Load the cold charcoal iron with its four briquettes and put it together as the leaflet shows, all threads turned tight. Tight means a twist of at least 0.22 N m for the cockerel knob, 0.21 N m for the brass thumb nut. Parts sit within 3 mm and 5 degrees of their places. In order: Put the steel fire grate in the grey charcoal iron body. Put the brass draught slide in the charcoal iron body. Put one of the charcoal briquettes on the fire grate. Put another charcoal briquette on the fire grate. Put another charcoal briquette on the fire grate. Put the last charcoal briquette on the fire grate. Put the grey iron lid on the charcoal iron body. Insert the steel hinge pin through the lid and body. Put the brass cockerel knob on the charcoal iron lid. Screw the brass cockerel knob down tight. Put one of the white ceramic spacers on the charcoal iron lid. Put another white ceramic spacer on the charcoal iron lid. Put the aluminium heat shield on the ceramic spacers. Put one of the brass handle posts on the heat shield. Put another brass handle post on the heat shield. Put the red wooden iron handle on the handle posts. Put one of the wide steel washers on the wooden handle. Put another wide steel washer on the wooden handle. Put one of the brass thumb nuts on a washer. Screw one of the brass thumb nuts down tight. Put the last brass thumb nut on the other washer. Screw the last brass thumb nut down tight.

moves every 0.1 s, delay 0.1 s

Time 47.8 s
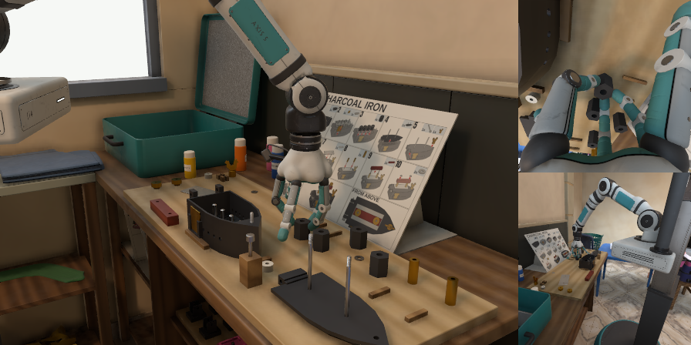C518 R523598475500600500599500488026t500476647i612464630m511516648r488516649l391465633e453461470

Rt500509497
R499498499
R499492499
R499483499
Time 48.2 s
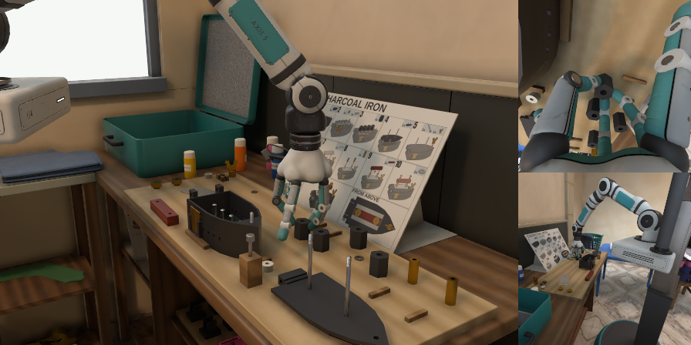C518 R523597475500600500599500488026t500478647i612464630m511516649r488517650l391465633e452460470

R499467499
R497455500
R481456504501496500500
R464464509501493500500
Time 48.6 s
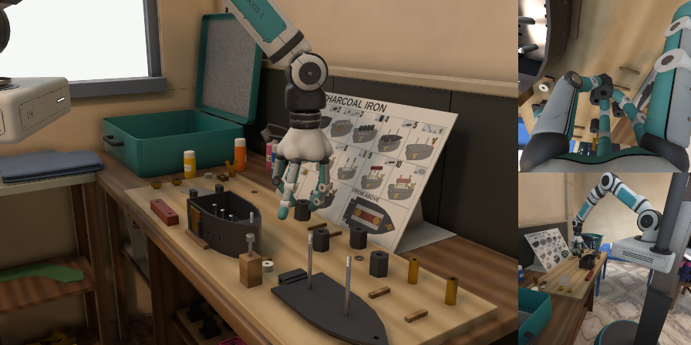C518 R522585475500600500599500488026t500478647i612464630m511517650r487517650l391465633e447452469

R452475512500491500500
R446485514500489501500
R443491514500488501500
R444493514500488500500
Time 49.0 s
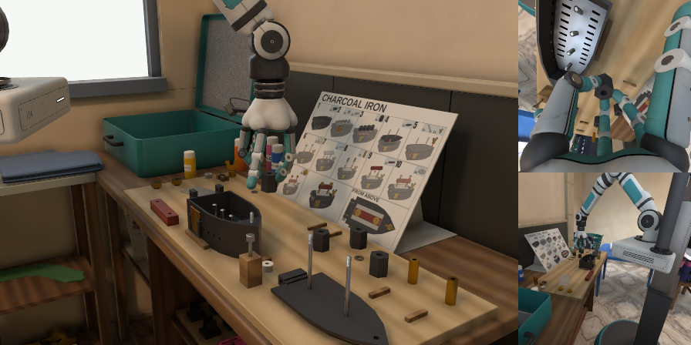C518 R503573480501600500600499501026t500478647i612464630m511517650r487518650l391465633e433436471

R447498513500490501500
R453504511500492501500
R470511506
R488513501
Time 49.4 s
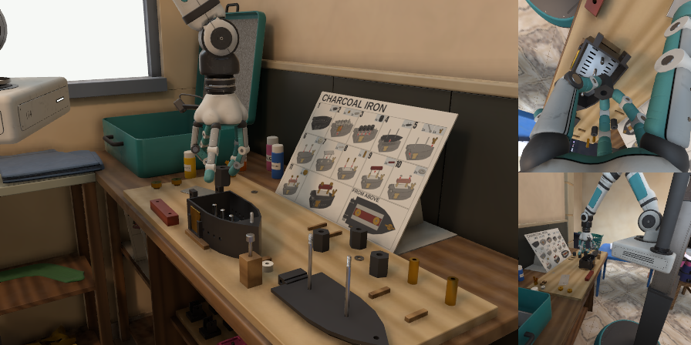C518 R480573486501600500599499517026t500478647i612464630m511517650r487518650l391465633e421428473

R498509499500499501500
hold
R499499499
hold
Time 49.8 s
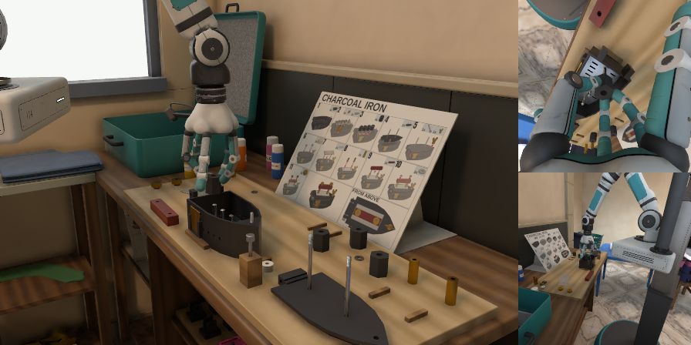C518 R477577487500600500598500519026t500478647i612464630m511517650r487518650l391465633e422429474

hold
hold
hold
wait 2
R499503499501499499500
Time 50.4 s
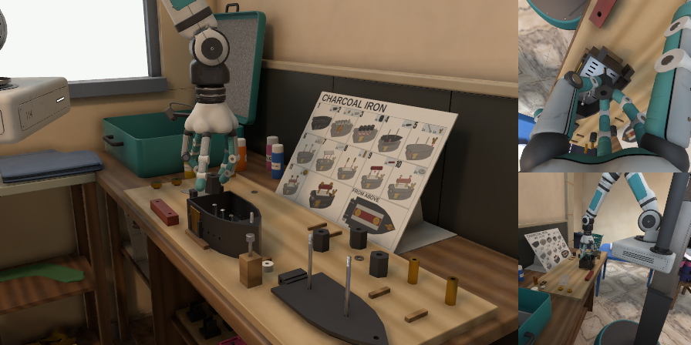C518 R477577487500600500598500518026t500478647i612464630m511517650r487518650l391465633e422429474

R499507500501498498500
R499511500500496497500
R499514500500494497500
R499515499500495497500
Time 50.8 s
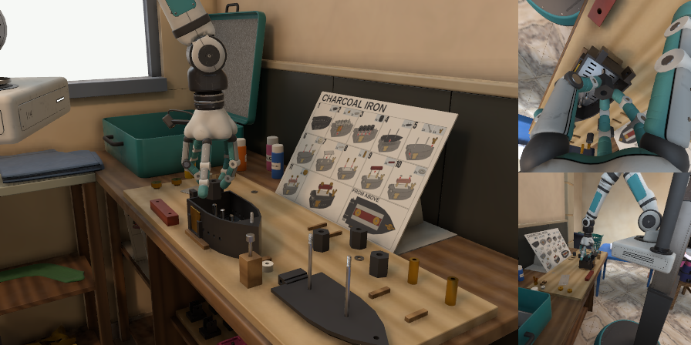C518 R477582487503600500597497524026t500478647i612464630m511517650r487518650l391465633e425431475

R499515498
R498515499500499499500
R499514499
R499511499
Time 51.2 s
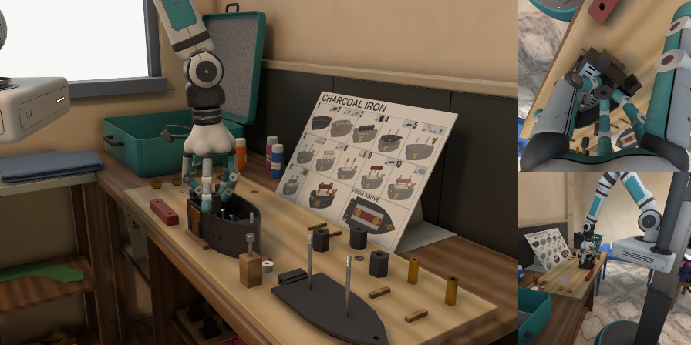C518 R477588487505600500596495527026t500478647i612464630m511517650r487518650l391465633e429433476

R499508499
R499504499
hold
hold
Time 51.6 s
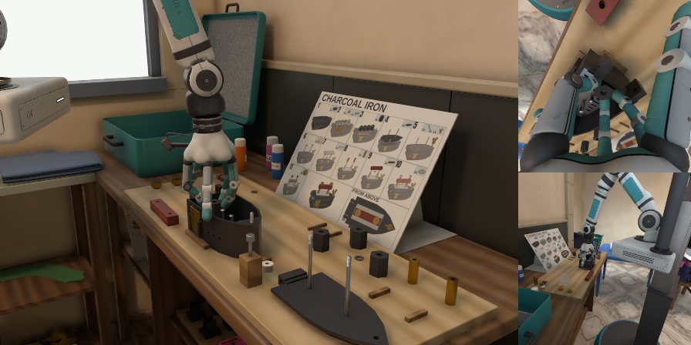C518 R477591487505600500596495527026t500478647i612464630m511517650r487518650l391465633e432436477

Rt500499500i501500499m498496498r502496498l499500499
Rt500499500m499499500r501499500l499500500
Ri501500500m500501500r500501500
Rm501501500r499501500
Rt500501500m501501500r499501500l500500501
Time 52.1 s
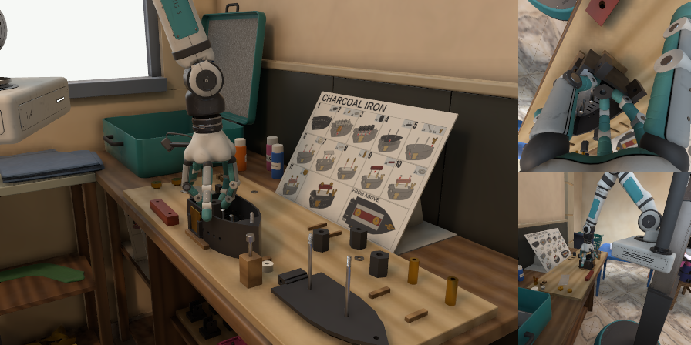C518 R477591487505600500596495527028t500476647i611464631m511517650r487518650l391465633e432436477

Rt500500499i500500501m501501500r499501500l499500500
Rt500497500i501500500m502503500r498503500
Rt500494500m504505499r496505499l499499499
Rt500494500i501499499m505506498r497505498l498499498
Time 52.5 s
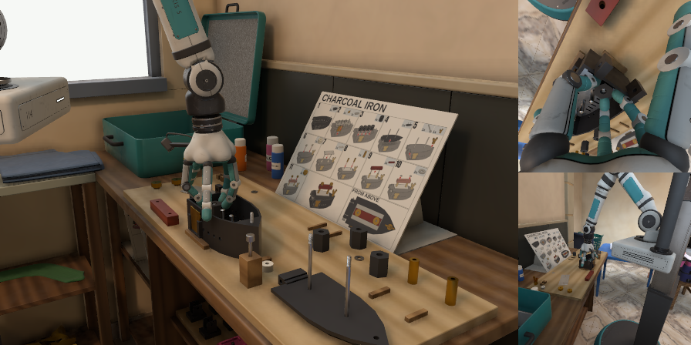C518 R477591487505600500596495527033t500475647i612464630m513519649r485520650l391465633e432436477

Rt500497500m503503498r498502498l498499498
Rt500500499r500500498l498499498
Rt500502500m502501499
Rt500502500
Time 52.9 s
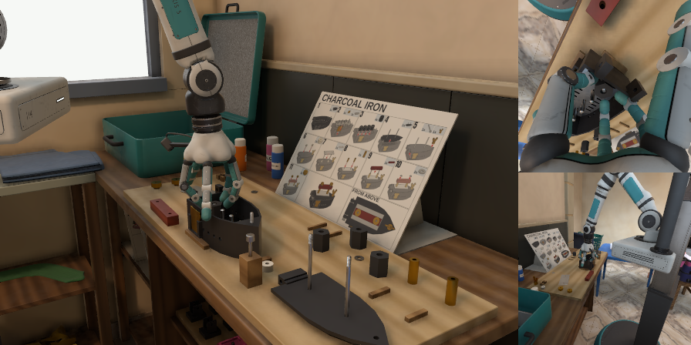C518 R477591487505600500596495527039t500471647i613463629m515521647r484522647l389464631e432436477

Rm502501500
Rt500501500m503501500
hold
Rm503502501
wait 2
R500491499t500499500m504503502r499501500
R501480499
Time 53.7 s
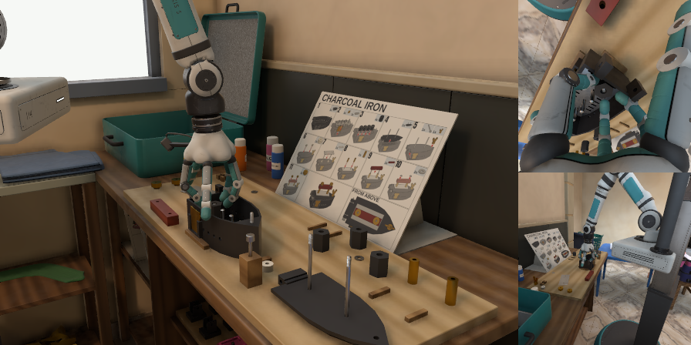C518 R477591487505600500596495527039t500473647i613463629m516522646r484522647l387463629e431435477

R506467496t500499500m501501500
R514461491500499501500m499500500
R532472483500497501500m498499499
R548489475500496501500
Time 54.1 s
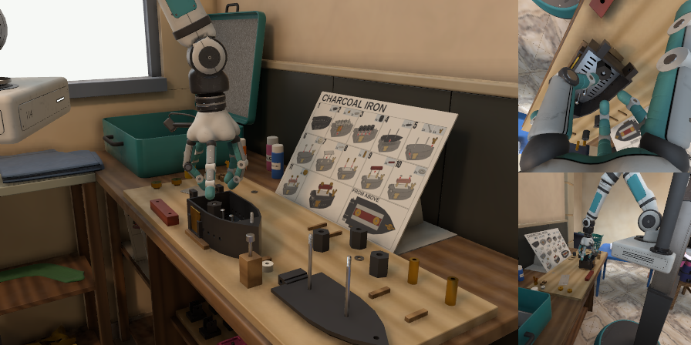C518 R482577485505600500596495528042t500472647i613463629m518524647r483523647l387463629e424430472

R555498472500495502500
R556499472499494502500
R555499472499494501500
R553500472500495501500
